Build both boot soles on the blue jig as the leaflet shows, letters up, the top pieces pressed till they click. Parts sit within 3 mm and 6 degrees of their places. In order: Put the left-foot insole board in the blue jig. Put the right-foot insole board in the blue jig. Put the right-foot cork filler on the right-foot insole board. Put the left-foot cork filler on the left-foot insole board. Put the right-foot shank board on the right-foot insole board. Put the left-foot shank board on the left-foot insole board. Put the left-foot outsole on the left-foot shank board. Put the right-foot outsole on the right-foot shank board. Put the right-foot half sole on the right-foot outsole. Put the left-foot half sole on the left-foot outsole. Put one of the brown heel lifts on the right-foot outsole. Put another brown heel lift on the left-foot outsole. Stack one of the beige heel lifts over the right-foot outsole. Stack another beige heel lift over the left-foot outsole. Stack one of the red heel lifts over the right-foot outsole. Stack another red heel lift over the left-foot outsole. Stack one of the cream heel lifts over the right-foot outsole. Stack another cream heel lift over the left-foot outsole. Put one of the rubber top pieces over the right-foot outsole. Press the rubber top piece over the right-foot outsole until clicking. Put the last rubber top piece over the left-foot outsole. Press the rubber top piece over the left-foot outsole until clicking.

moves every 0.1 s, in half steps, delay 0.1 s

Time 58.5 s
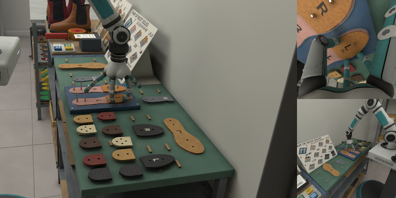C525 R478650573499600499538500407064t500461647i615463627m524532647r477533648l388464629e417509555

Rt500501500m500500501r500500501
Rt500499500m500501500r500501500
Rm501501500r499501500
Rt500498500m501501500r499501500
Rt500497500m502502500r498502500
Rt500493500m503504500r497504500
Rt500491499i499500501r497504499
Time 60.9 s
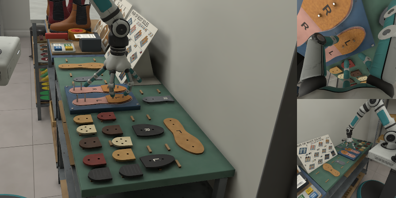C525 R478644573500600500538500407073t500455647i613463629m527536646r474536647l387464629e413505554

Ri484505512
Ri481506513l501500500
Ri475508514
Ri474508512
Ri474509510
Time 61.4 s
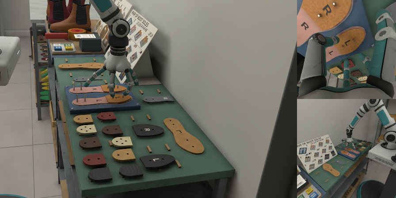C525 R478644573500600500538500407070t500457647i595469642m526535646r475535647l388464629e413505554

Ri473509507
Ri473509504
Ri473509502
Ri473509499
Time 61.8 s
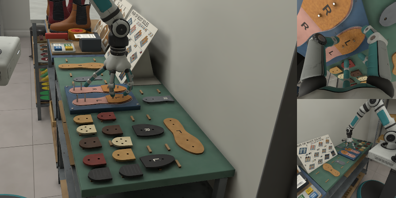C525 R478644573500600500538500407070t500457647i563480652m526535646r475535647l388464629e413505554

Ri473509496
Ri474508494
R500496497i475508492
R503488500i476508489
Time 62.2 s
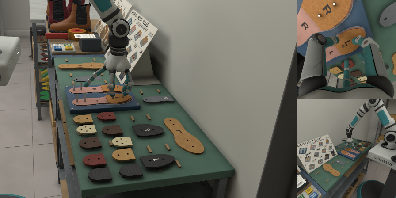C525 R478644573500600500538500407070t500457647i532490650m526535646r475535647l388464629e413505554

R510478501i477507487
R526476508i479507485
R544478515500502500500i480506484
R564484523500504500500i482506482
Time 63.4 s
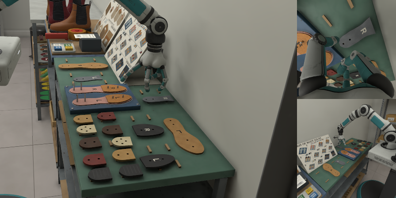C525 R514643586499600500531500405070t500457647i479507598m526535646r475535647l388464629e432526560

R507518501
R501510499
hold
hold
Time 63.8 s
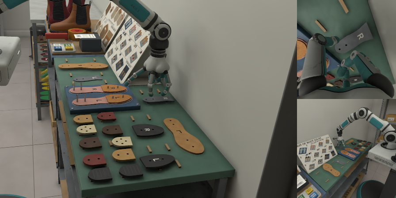C525 R517647588499600500530500405070t500457647i480507594m526535646r475535647l388464629e435530561

R497496497
hold
hold
hold
R500506497500504500500
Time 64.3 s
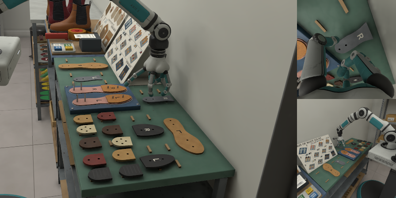C525 R517647588500600500530500405070t500457647i480507594m526535646r475535647l388464629e434530561

R500514497500506500500
R500522497500506500500
R500524497500508500500
R500524497
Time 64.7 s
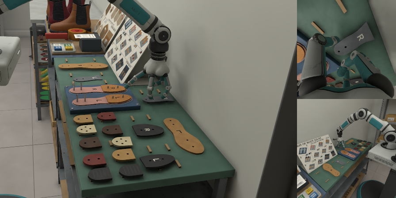C525 R517651587500600500526500404070t500457647i480507594m526535646r475535647l388464629e435532562

R500520497
R499514499
R497510497
hold
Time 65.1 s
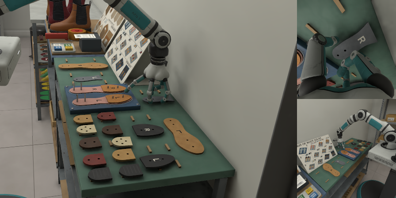C525 R518655587500600500525500403070t500457647i480507594m526535646r475535647l388464629e437535562

hold
R499496499
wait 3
Rt500516500m492490500r505493500
hold
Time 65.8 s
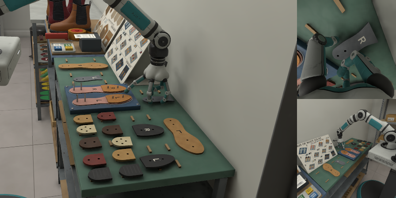C525 R518656587500600500525500403070t500457647i480507594m526535646r475535647l388464629e437535562

hold
Rt500508499m496495500
Rt500512497m495492499r503494499
Rt500515495m494490498r504493498
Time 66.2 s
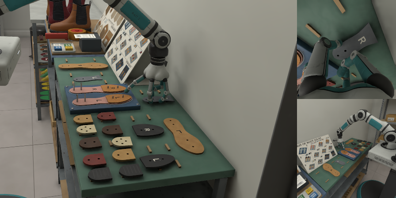C525 R518655587500600500525500403052t500469648i480507594m519528647r479530647l388464629e437535562

Rt500516494m494488497r504492498
Rm494487496r504491498
Rt500513494m495486494r504491497
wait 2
R497502497
R497500497
R497498497
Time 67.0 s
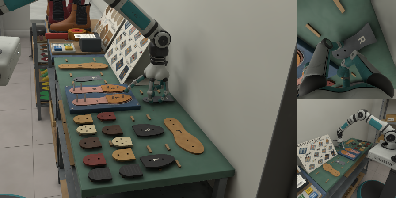C525 R518655587500600500525500403046t500474647i480507594m518526648r479528647l388464629e437535562

R497494497
R497488497
R499484499
R496478499
R493470499
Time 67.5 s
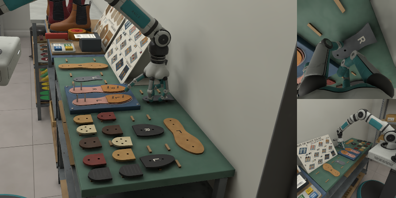C525 R518653587500600500525500403046t500474647i480507594m518526648r479528647l388464629e436534562

R484456499
R473448499
R448446499
R422452499
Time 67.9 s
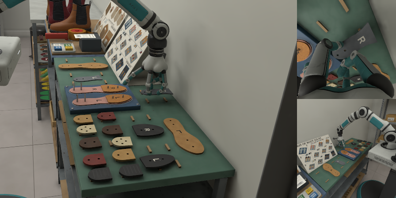C525 R514645588500600500525500403046t500474647i480507594m518526648r479528647l388464629e432527561

R404464501
R395478501
R393490501
R393496501
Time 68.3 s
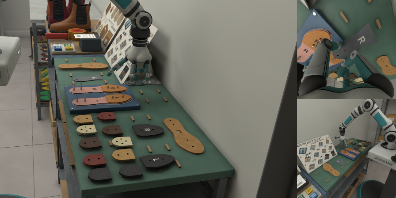C525 R496638588500600500525500403046t500474647i480507594m518526648r479528647l388464629e420513560

R391498503
R391498503
R393498501
R393498501
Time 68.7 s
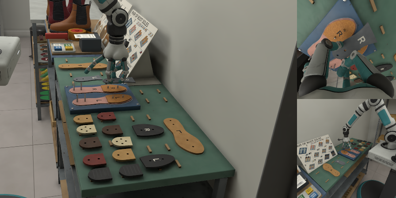C525 R475637589500600500525500403046t500474647i480507594m518526648r479528647l388464629e407503559

R398496501
R407498501
R422502499
R439506499
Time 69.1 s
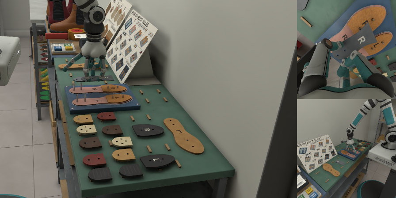C525 R451637590500600500525500403046t500474647i480507594m518526648r479528647l388464629e395496557

R460508500
R477510497
R491508497
hold
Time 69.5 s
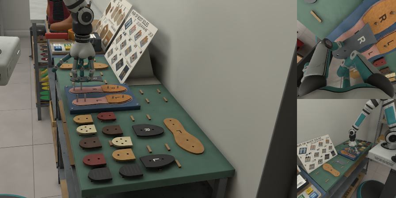C525 R442639590500600500525500403046t500474647i480507594m518526648r479528647l388464629e391495557

R499498499
hold
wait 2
R499500499
R499506499
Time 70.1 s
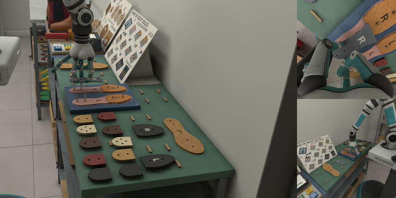C525 R441640590500600500525500403046t500474647i480507594m518526648r479528647l388464629e391495557

R500510497500498500500
R500508497
R499506499
R499506499
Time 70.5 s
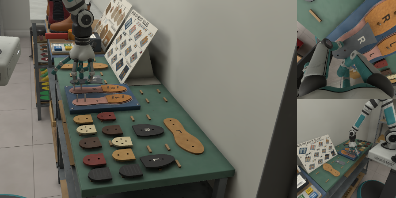C525 R442642590499600500525500403046t500474647i480507594m518526648r479528647l388464629e393496558

R499508499
R499508499
R499508499
R500510497
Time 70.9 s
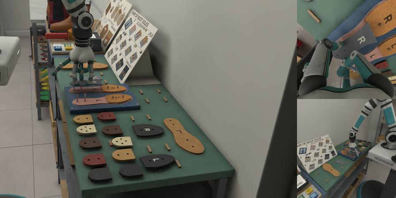C525 R442644591500600500525500403046t500474647i480507594m518526648r479528647l388464629e394497559

R499510496
R497510497
R499508499
R499510499
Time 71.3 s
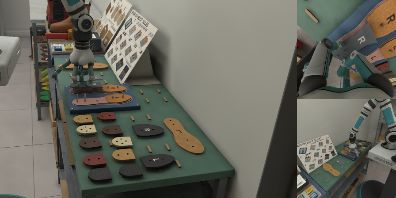C525 R442646590499600500525500403046t500474647i480507594m518526648r479528647l388464629e396498560

R499510499
R497510497
R499510499
R499510499
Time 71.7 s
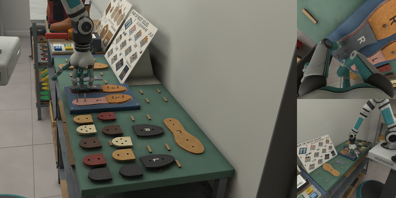C525 R442649591499600500525500403046t500474647i480507594m518526648r479528647l388464629e398499562

R499508499
R497504497
hold
hold
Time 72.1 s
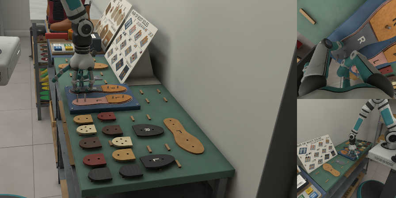C525 R442651591499600500525500403046t500474647i480507594m518526648r479528647l388464629e399500563

Rt500482499m506508500r498503500
Rt500479497m509512500r497504500
Rt500481495m508513499r495506500
Rt500490499m504507500r498503500
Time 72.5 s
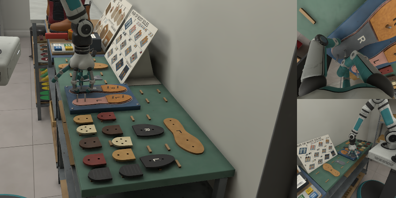C525 R441651591499600500525500403057t500463646i480507594m521530647r479529647l388464629e399500563

Rt500502502m499499500r500500499
Rt500506504m498495500r501499500
Rt500507502m498495500r501499500
hold
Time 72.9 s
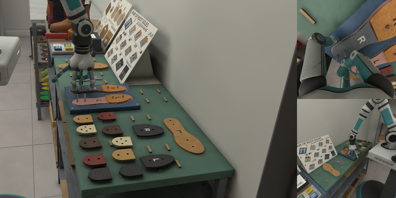C525 R441651591500600500525500403066t500458646i480507594m524534647r477532647l388464629e399500563

hold
hold
R500490497
R500478497
R497462500
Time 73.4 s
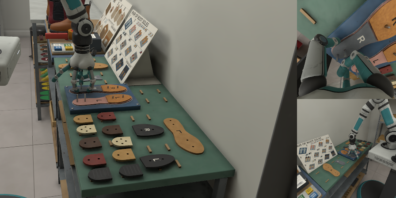C525 R442649591500600500525500403062t500461647i480507594m523532647r477532647l388464629e399499562

R496454507
R492458531
R489468557
R487482568
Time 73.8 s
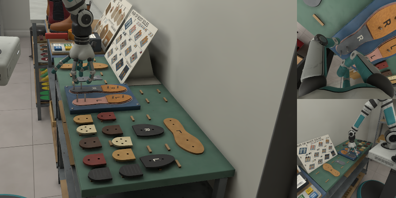C525 R441641595500600500525500403062t500461647i480507594m523532647r477532647l388464629e393496560

R488494567
R488506552
R491514538
R495516520
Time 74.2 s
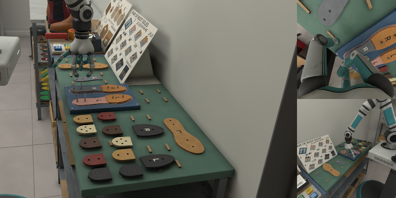C525 R438641609500600499525500403062t500461647i480507594m523532647r477532647l388464629e392498565

R499516504
hold
hold
hold
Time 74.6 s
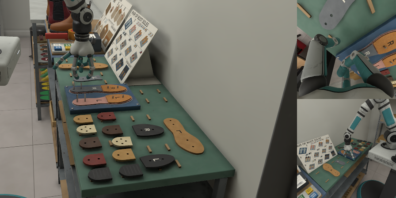C525 R438644610499600500525500403062t500461647i480507594m523532647r477532647l388464629e394499568

R497488503t500499500i511496525m500501500r499501500l500500501
R494480509t500496500i562480558m502503500r498503500
R492476523i624459539l499500500
R489476543
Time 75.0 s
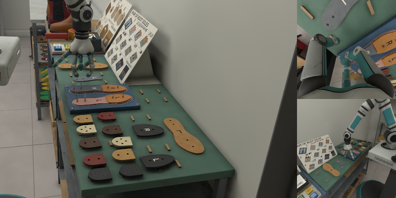C525 R438641612499600500525500403066t500459647i503499634m524533647r476533647l387463629e393499568

R485482564499502501500i580474487
R481490577500502503500i531490483
R478500588500502503500i512496491
R477504592500502503500i510497491
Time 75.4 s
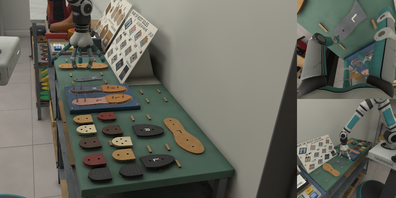C525 R435638627499600499524500403070t500457647i604466636m525535647r475534647l387463629e391500572

R478514585500502503500
R481522571500502503500
R486530551
R490532533501500501500i501500500
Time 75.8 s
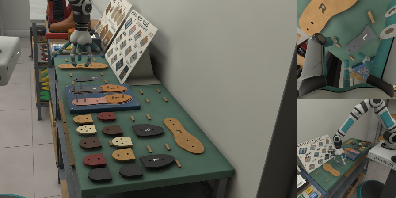C525 R431642644497600498523499403070t500457647i612464629m525535647r475534647l387463629e393507584

R495526517
R497518506501500501500
R499510499i499500500
hold
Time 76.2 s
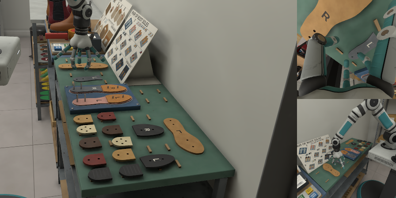C525 R430648648495600498523499403070t500457647i613464629m525535647r475534647l387463629e394511589

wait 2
Ri502499498
Ri502499498
hold
Ri504499496
R500496497t500502500m498497500r501498500
R506490497501502499500t500505500m496495500r503495500
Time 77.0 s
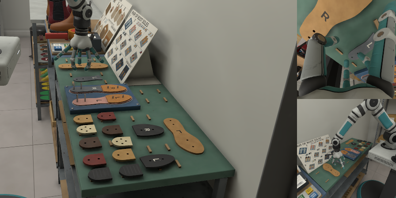C525 R430648648495600499523500403070t500457647i608465633m525535647r475534647l387463629e395511589

R516488496501504499500
R528500494501506496500t500505500m496495500r503495500
R534516494501508493500t500505500m496495499r504495499
R524522496t500505500m496495500r504496500
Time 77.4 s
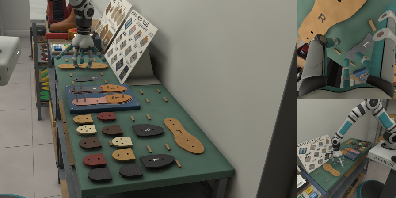C525 R434647647497600499520500402059t500462647i609465633m522530647r478530647l387463629e396511588

R510520496501504496500t500505500m496495500r504496500
R500512497t500505500m497495500r503496500
R497502497t500505500m497495500r503495500
Rt500505500m497495500r503495500
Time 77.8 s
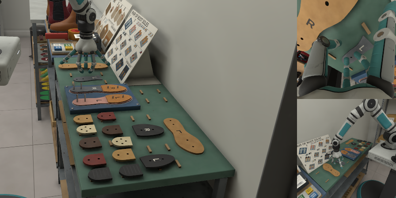C525 R437652647500600500517500401046t500468647i609465633m517524647r482525647l387463629e398513590

Rt500505500m497495500r503496500
Rt500505500m496495500r503496500
Rt500505500m496495500r503495500
Rt500505500m496495500r503496500
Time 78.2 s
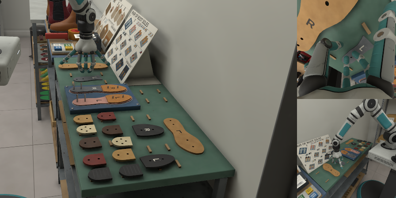C525 R437652647500600500517500401034t500474647i609465633m514519647r485520647l387463629e398513590

Rt500505500m496495499r503495500
Rt500505500m496495499r504495499
Rt500505500m496495499
Rt500505500m497496500r504496500
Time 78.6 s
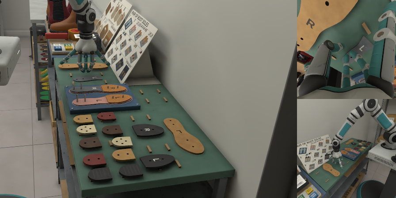C525 R437652647500600500517500401021t500480647i609465633m510513647r489515647l387463629e398513590

Rt500505500m497496500r503496500
Rt500505500
Rt500505500r503496500
Rt500503498m498497498r502497498l501500500
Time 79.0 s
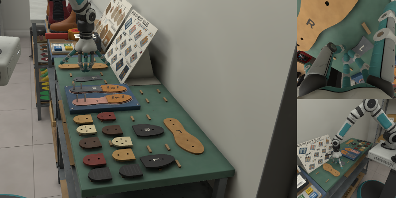C525 R437652647500600500517500401011t500485647i609465633m507509647r492512647l387463629e398513590

Rt500511494i502499498m493491494r507491494l503501502
Rt500501499i504499496m498499499r502498499l500500499
Rt500507497i502499498m495495496r505494496l502500502
R499500499t500508496i498501502m494494495r507494495l504501503
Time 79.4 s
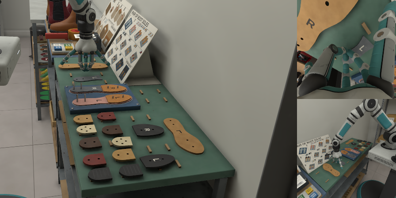C525 R437652647500600500517500401000t500493644i608465633m506505645r493506645l389464630e398513590

R499504499t500512492i496501503m491491492r509490492l506502505
R499508499t500507496i492503506m493494495r507494495l506502505
R497510497t500496503i503499498m500503502r500503502l496499497
R497510497t500495503i508497493m500504502r500503502l494498495
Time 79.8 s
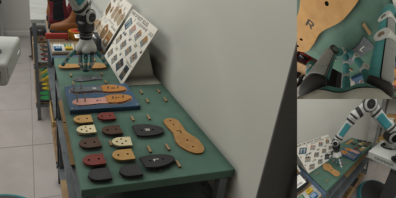C525 R437653647500600500517500401000t500495643i604466637m506505645r494505645l394465634e398514590

R499510496i509497492l494498495
R500510497t500498501i506498494m499502500
R499508499
R499508499
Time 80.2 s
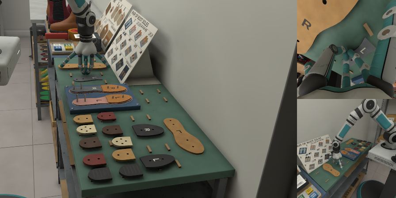C525 R437655647500600500517500401005t500490646i611464631m507508647r493508647l388463629e399515591

R499506496
R500502492
R501500487
R503498486
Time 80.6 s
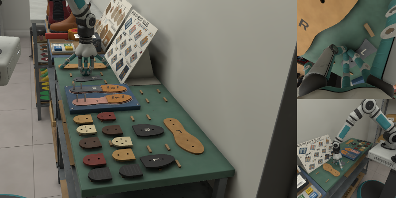C525 R437657646500600500517500401005t500490646i612463629m507508647r493508647l387463629e399516592

R501498487
R503498489
R503498489
R503498486
